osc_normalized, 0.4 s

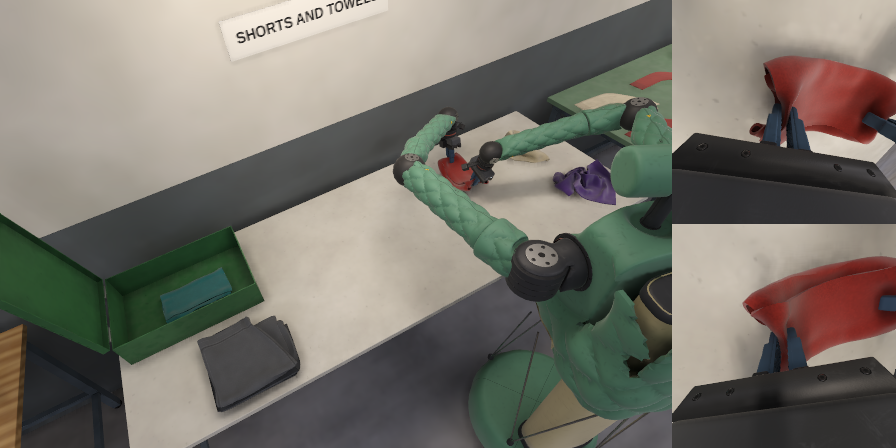R 754 65 77, 27 6 -96, 94 22 28, 11. L 924 103 76, -28 -6 -96, -94 -21 28, 9. Base. Camera -415 779 1317, 66 -5 -75, -19 -97 -11

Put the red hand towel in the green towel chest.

[0.063, -0.016, 0.129, 0.004, -0.001, 0.249, 0.90, 0.011, 0.147, 0.130, 0.001, -0.004, 0.249, 0.92, 0.000, 0.000, 0.000]
